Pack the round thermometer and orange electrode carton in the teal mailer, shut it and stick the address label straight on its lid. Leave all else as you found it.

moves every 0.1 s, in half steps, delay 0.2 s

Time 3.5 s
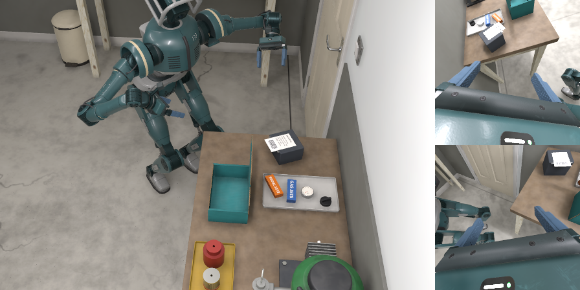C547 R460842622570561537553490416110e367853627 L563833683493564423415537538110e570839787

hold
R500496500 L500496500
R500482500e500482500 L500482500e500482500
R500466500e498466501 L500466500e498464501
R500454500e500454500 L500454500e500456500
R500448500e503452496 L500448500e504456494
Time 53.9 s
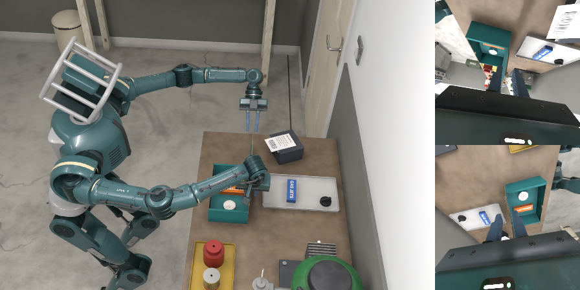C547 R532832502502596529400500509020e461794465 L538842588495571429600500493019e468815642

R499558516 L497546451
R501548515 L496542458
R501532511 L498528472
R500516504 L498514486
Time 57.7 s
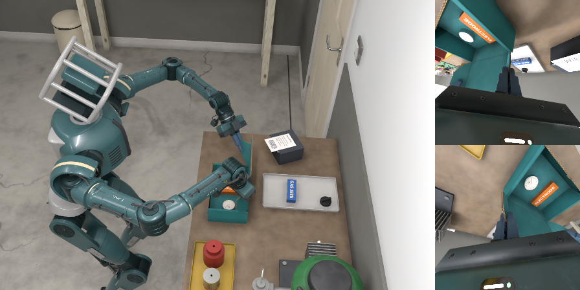C547 R528845508524595517442500582003e455796453 L528853573550571451570501572002e455818660

R495502509498538501500 L491498486500462500500
R495502509498538501500 L493498486500462500500
R496502511498538501500 L495498485500462500500
R496502511499538498500 L494500483499462498500
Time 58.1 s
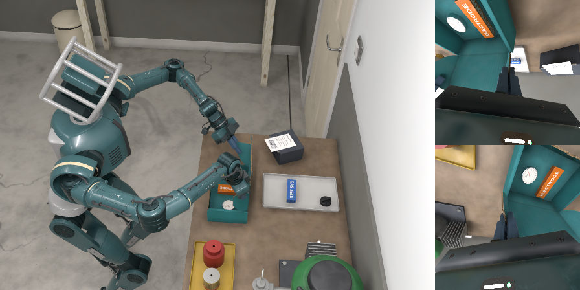C547 R527845510528595509468500595003e456793454 L526853570563571467546500589002e458819656

R494502511500536496500 L491500482498464496500
R490504511500534491500e501484506 L490504483498466490500
R485506511499534485500 L488506484498466486500
R481510511501530478500 L484510485497470479500
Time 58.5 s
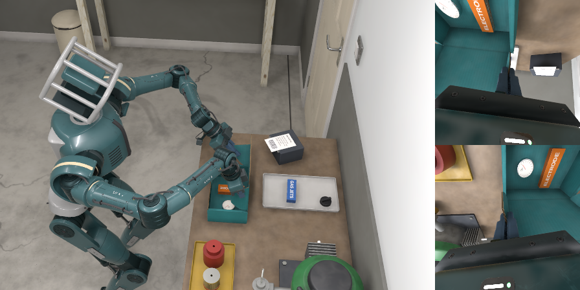C547 R525846512533594502492501600003e456791456 L524853568571568484523500597002e463822648

R478512510501524473500 L483512488495476476500
R476516509501520469500 L482516491495482471500e504530476
R473518508500516467500 L482518491494486468500e501532478
R474522506499508465500 L483520492495492465500e495536485
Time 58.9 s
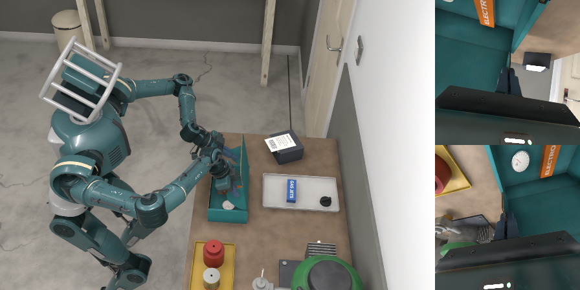C547 R521847513551586494512499599003e454789453 L521856566585553497502501600002e465828641

R474526506498502463500 L484522494496496464500
R474528506496500464500 L485524496498500463500
R476528505497500466500 L486524498499502465500
R480524505498498472500 L488522497501502469500
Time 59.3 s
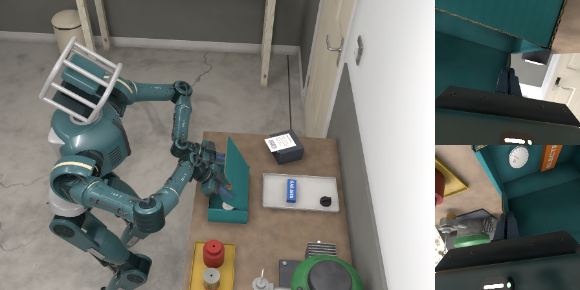C547 R515851514572569491516496599003e453792451 L518860565596528500498505600002e463837639

R486520504498498481500 L492516497501502478500
R495514503496494491500e504504503 L497510499506506489500
R498508501491490500500 L500504500509510496500
R501506502493490503500 L500502500509508500500
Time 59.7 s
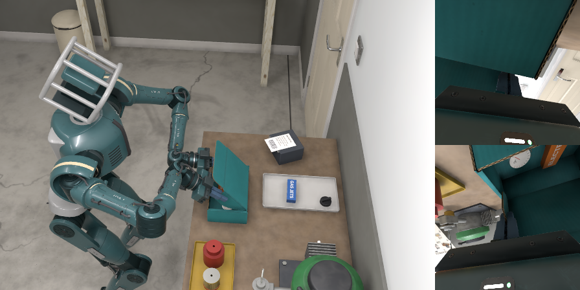C547 R512854514583555491514495599003e454796451 L516863566599510499501505600002e461841639

R499506503
hold
hold
R499506503499500503522
hold
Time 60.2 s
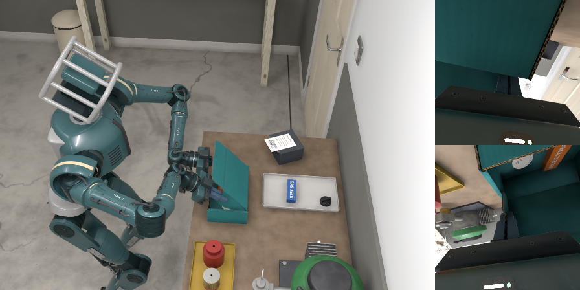C547 R512854514583555492511498599003e454795450 L516863566599510496504503600002e461840641

hold
R503500501
hold
hold
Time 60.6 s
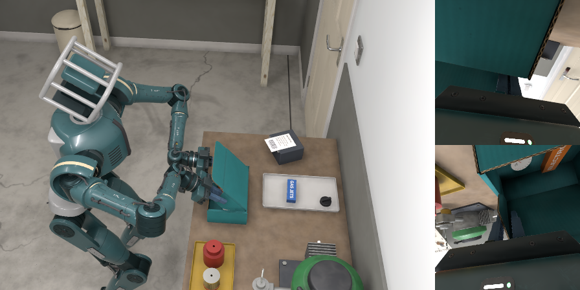C547 R512855514583556492511498599025e454796451 L516863565599511495505502600002e461840641

R491494500
R474482501
R460472504
R452468505
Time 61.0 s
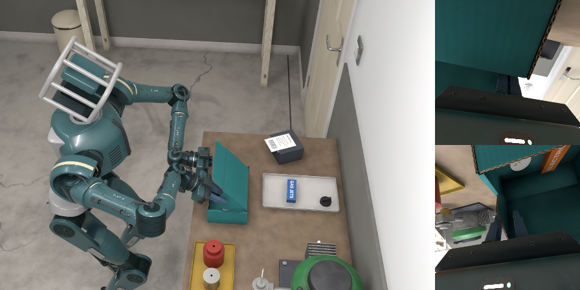C547 R510853515583556492511498599025e453795450 L516863565599511495505502600002e461840641

R451468512495496504503e496472506
R454468524489492510500e502460519
R459470530482486513509
R463472530477482517500
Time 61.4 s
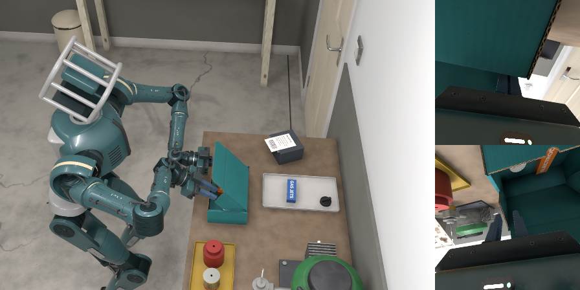C547 R500847517582557493508501600028e453789451 L516863565599510495505502600002e461840641

R467474529476480520506
R469476528477478522500
R471476527477478522506
R472474529477476522500
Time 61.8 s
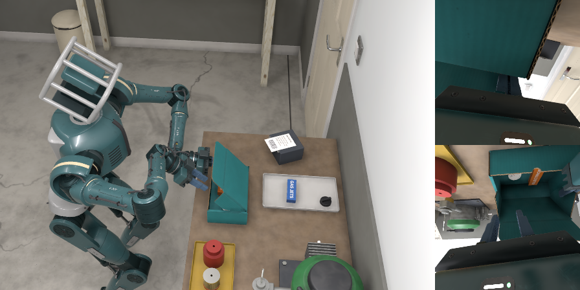C547 R491840524573568493491519598040e453781456 L516863565599510495505502600002e461840641

R474472530479476521506
R478468528481476520500
R484466527482474522505
R492464526482474522500
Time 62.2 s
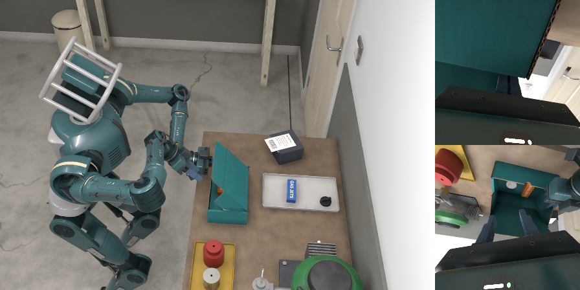C547 R486835530564576494473530591052e452774461 L516863565599510495505502600002e461840641

R503462521483472521506e493478514
R512464516485472520500
R523464511485470520506
R530466508485470520500
